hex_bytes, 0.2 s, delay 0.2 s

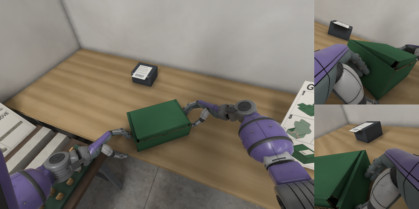R 134 523 369, -73 65 -21, -28 0 96, 60, tips 13 10 124, 20 84 125, 4 84 126, -13 85 122. L -116 534 247, 86 51 1, -10 19 -98, 58, tips 15 -9 124, 20 -79 125, 4 -85 125, -13 -85 122. Base. Camera 571, 0 76 65, 100 0 0

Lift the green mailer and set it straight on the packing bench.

8047D87DA8097FA8725E78117FA8058008008008008008008008008008217D57EF7A18277E959A8008008008037E3804800800800800800800800800800
